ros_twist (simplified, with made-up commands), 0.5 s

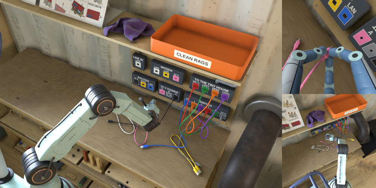R 640 -156 112, 77 44 -46, 52 -85 7, 8, tips 0 -14 146, 7 4 144, -11 8 146. Base. Camera -348 -690 1298, 61 37 -70, 51 -86 0

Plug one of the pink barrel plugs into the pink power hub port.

twist: {linear: {x: 0.088, y: -0.041, z: 0.062}, angular: {x: 0.42, y: 0.15, z: -0.61}}
gripper: {position: 0.000}
thumb: {thumb_x: 0.000, thumb_y: 0.000, thumb_z: 0.000}
index: {index_x: 0.000, index_y: 0.000, index_z: 0.000}
middle: {middle_x: -0.001, middle_y: 0.002, middle_z: -0.001}
cmd_vel: {linear: {x: 0.000, y: 0.000}, angular: {z: 0.000}}
